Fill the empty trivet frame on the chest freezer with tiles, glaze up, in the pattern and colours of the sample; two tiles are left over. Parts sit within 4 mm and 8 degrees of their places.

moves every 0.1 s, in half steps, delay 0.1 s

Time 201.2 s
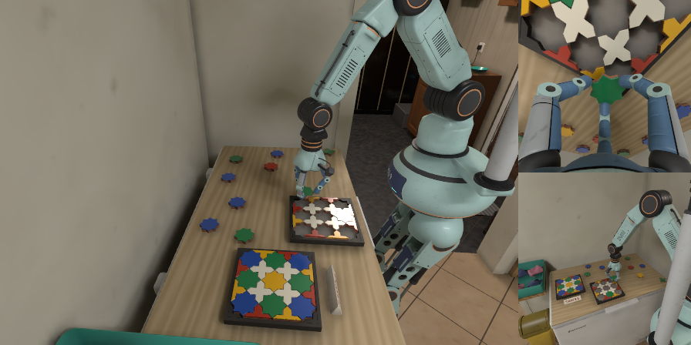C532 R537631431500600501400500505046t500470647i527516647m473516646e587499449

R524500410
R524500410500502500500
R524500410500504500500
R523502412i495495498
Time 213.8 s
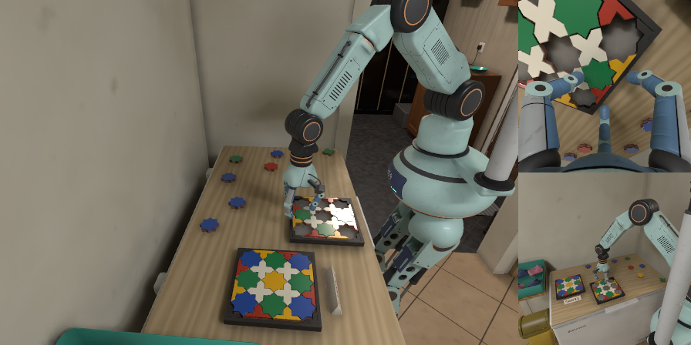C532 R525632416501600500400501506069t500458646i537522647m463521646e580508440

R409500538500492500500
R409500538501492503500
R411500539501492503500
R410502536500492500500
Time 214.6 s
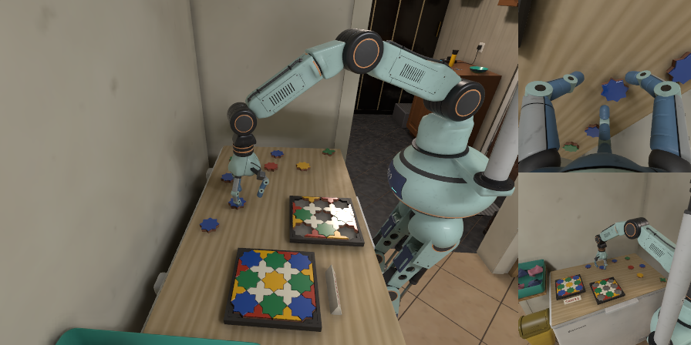C532 R486633432501600500400501493069t500458646i537521647m463521646e562534448

R484514504
R496510500
hold
hold
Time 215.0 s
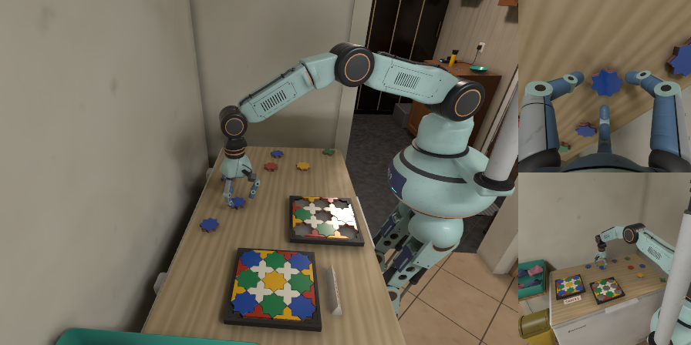C532 R481636434501600500400501492069t500458646i537521647m463521646e560540449

hold
hold
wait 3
R502510501t500505500i496497500m504498500
R502518501499498502500
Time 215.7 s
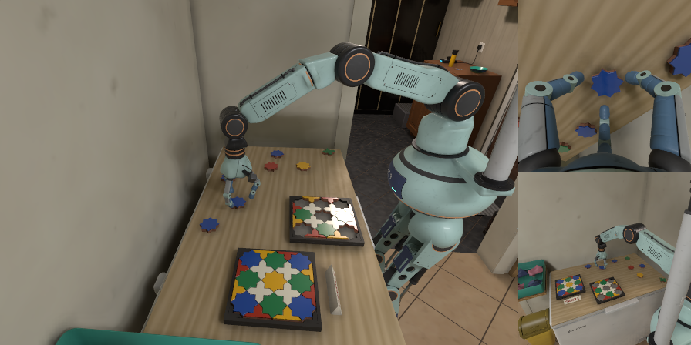C532 R481637434500600500400500492069t500458646i537521647m463521646e560540449

R500520500t500505500i496498500m504498500
R500514500t500505500i495498500m504498500
R500510500t500505500i495498500m504498500
Rt500505500i496497500m504497500
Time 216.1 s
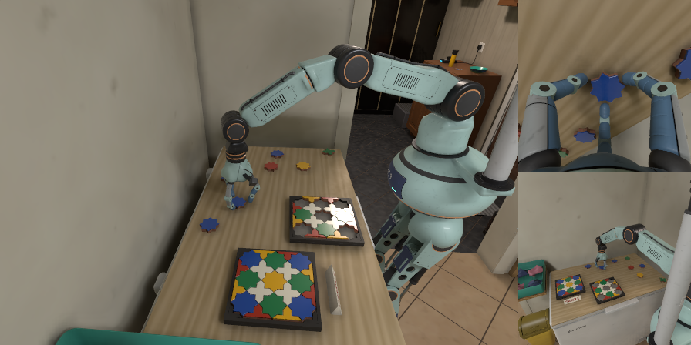C532 R482640434500600500400500492058t500464647i532519647m468519647e559541449

Rt500505500i496497500m504497500
Rt500505500i496497500m504498500
Rt500499500i499500500m504498500
Rt500502499i498499499m502499499
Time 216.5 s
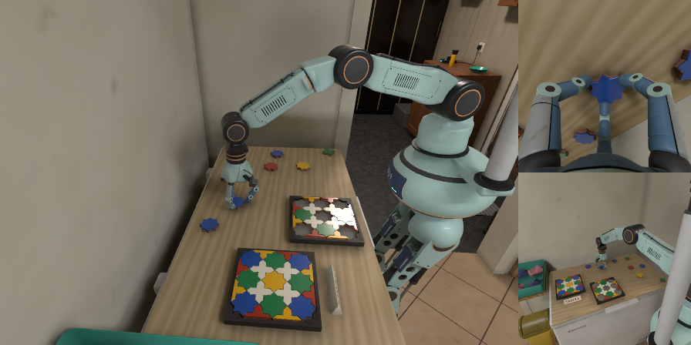C532 R482641434500600500400500492048t500468647i528516647m472516647e559542449

Rt500505498i493496498m505497498
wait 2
R500482500i494496498
R504466500
R530454496500504500500
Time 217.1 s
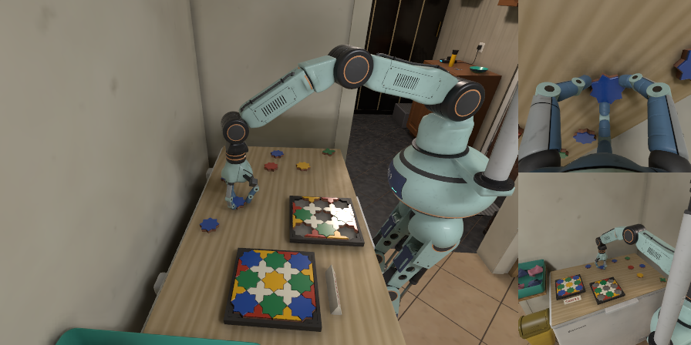C532 R482640434500600500400500492046t500470646i527516647m473515646e560541449

R560456493501506498500
R584468491501506498500
R598486490498506499500
R603496490498506499500
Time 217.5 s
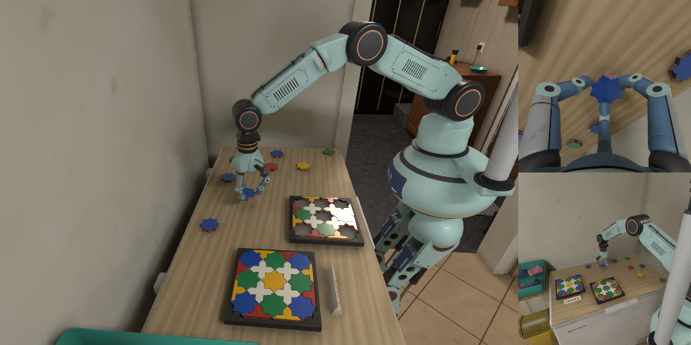C532 R493631433500600500400500495046t500470646i527516647m473515646e566525449

R604500491501506498500
R604500491501506498500
R604500488499508497500
R604500488499508497500
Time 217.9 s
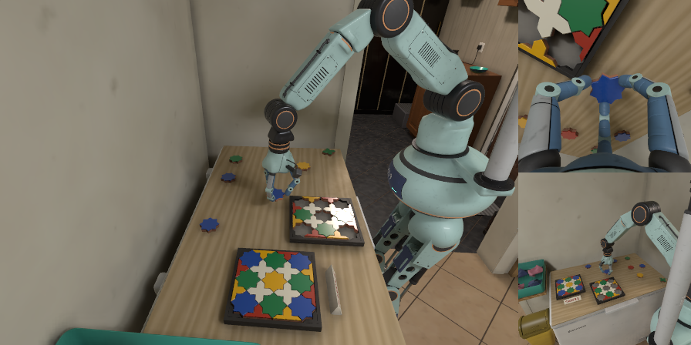C532 R516631430499600500400499499046t500470646i527516647m473515646e577509448

R603500490501506498500
R604498491501506498500
R605500489501506498500
R605500489499506497500
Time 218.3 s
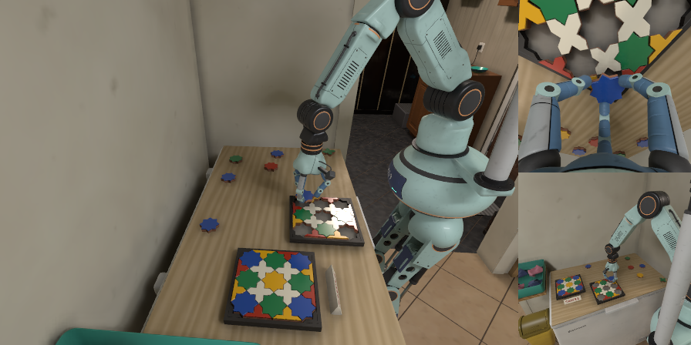C532 R538631428499600500400499505046t500470646i527516647m473515646e588499446

R600500491499506497500
R580502493
R559506495501502498500
R530508496
